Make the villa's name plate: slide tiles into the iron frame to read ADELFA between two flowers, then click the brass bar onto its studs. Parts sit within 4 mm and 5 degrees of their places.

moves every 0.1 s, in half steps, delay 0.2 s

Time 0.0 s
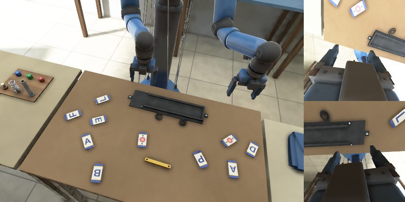C552 R497681419500600500401500512094e478638495 L602664388500600500401500512094e588630462

hold
R493494497498502499500
R483486495496504498500
R466476492492506499500
R451464488487510499500
R436454488486514498500
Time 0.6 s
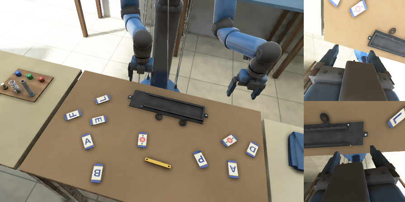C552 R493678418501600497401501515094e477638496 L602664388500600500401500512094e588630462

R426448490484516497500
R422444495483516499500
R422442500482516501500
R422442504483516504500
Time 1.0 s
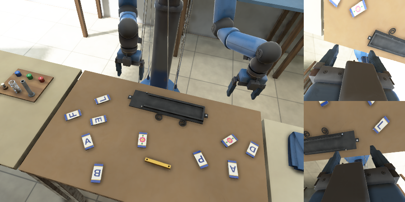C552 R479668416502599486403505524094e474639498 L602664388500600500401500512094e588630462

R424444511483516504500
R425442518482516506500
R425442523482516506500
R427442528482516506500
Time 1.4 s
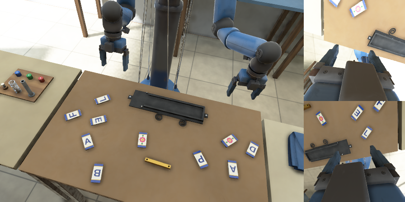C552 R460654418497596471407508536094e471639502 L602664388500600500401500512094e588630462

R429442533484516506500
R437446536485516509500
R446452536486514507500
R457462530489512506500
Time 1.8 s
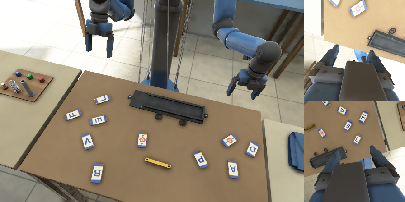C552 R445641425488591460412509546094e470640506 L602664388500600500401500512094e588630462

R469472522493510506500
R484484513
R496494505
hold
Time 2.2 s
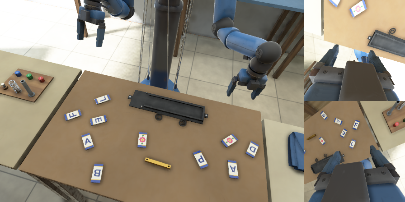C552 R438635430482588456415509552094e469640508 L602664388500600500401500512094e588630462

R500500500
hold
B501500496
B505498486
B509496472
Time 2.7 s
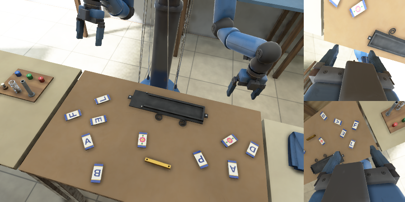C552 R438635430482588456415509552094e469640508 L602664388500600500401500512094e588630462

B513495459
R493504495500500500500 B517493448
B521491439
B522490432
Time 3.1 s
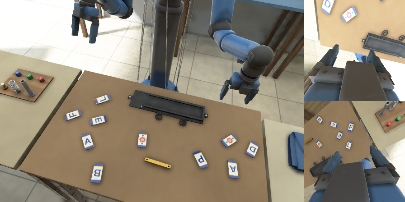C552 R429634435479588457419508558094e466640509 L589664380500600500402500520094e581630455

B523490427
B523490426
B523490428
B521491433
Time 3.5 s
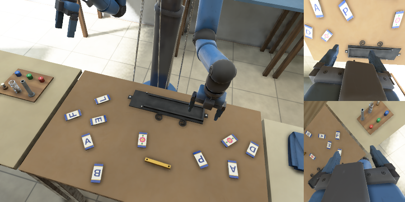C552 R403635449469588464435508575094e455640515 L546664359500600500409500542094e552630433

B519492439
B516493448
B513495459
B509497472
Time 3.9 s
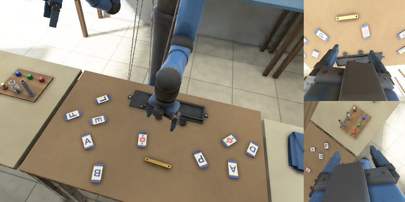C552 R385635466463588470449509586094e450640520 L510664352500600500418500558094e533630424

B505499486
hold
hold
hold
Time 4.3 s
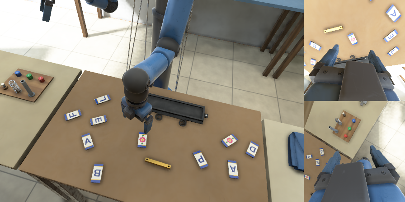C552 R378635475461588473457509590094e448640523 L491664350500600500424500565094e521630420

hold
hold
hold
R500504500 L500504500
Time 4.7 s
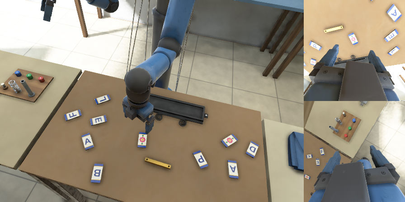C552 R379635475461588473457508590094e448640523 L493664350500600500424500565094e522630420

R502516501e500516500 L502516501e500516500
R502530501e498534499 L502532501e500534500
R502544501e502542501 L502544501e500544500
R498550499e507542505 L498550499e501542503
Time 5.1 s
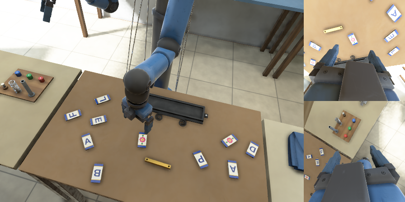C552 R378636475461588473457508590094e448641523 L492666350500600500424500565094e522632420

R498548499e505540504 L498548499e501540503
R500540500e502540501 L500540500e500540500
R502538501e500540500 L500536500e500540500
R502538501e498540499 L500536500e500540500
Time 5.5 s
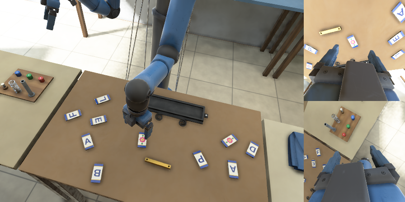C552 R378647475461588473457508590094e449650524 L492676350500600500424500565094e522641421

R500536500e496540498 L500538500e500540500
R500536500e496540498 L502536501e500540500
R500528500e492540494 L500528500e499538497
R500514500e492524494 L500514500e499524497
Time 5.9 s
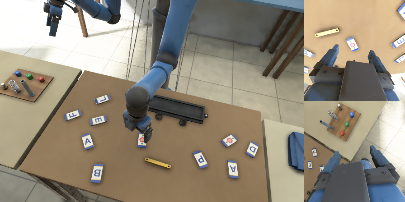C552 R378656475461588473457508590094e449661524 L492686350500600500424500565094e522652421

hold
hold
hold
hold
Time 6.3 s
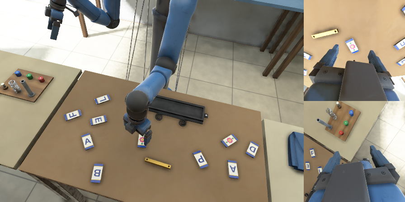C552 R378659475461588473457508590094e447665523 L492688350500600500424500565094e521655420

L508532508500476500460
L515562515500448500460
L524568521500430500460
L526556522500424500500
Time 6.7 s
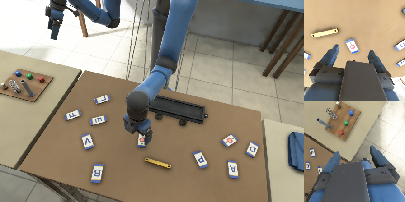C552 R378659475461588473457508590094e448664523 L493691351500600500419500559094e522656421

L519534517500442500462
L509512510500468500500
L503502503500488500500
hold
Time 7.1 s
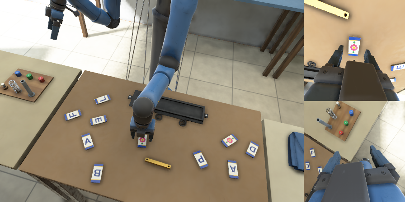C552 R379659475461588473457508590094e448664523 L498703355500600500401500513060e526659428

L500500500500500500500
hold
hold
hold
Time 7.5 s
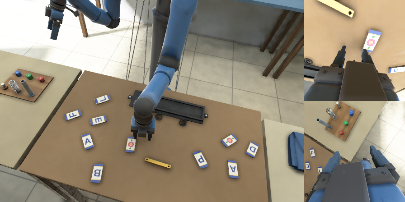C552 R378659475461588473457508590094e448664523 L498703355500600500400500507051e526659429

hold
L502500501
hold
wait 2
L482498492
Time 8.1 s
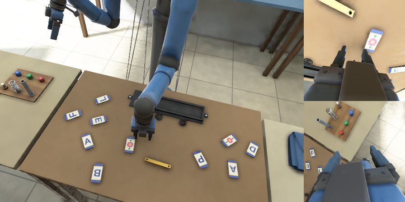C552 R378659475461588473457508590094e448665523 L498703355500600500400500508051e526659429

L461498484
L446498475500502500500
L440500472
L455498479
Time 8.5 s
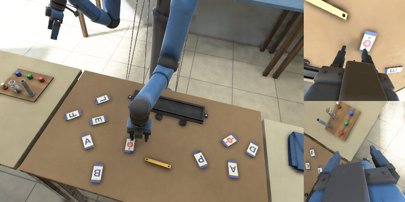C552 R379659475461588473457508590094e448665523 L491703352500600500400500508051e522657424

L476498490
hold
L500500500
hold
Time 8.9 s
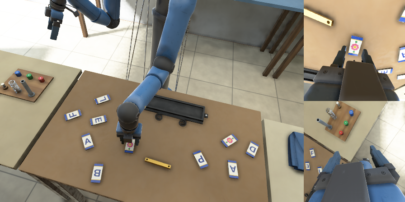C552 R378659475461588473457508590094e448665523 L484703349500600501400500508051e519654420

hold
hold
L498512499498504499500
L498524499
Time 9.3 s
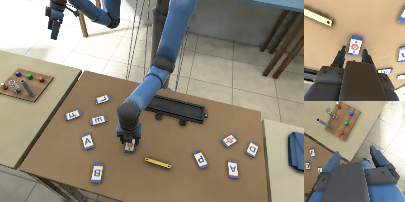C552 R379659475461588473457508590094e448664523 L485703349500600500400500508051e519654420

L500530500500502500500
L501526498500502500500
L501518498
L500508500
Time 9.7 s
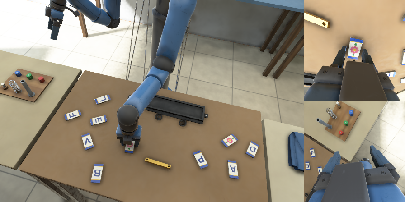C552 R378659475461588473457508590094e448665523 L484708349500600500401500511051e519655421

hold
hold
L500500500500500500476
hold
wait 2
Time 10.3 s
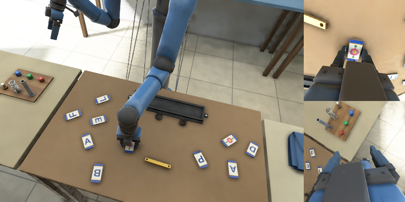C552 R378659475461588473457508590094e448665523 L484710349500600500401500511051e519655421

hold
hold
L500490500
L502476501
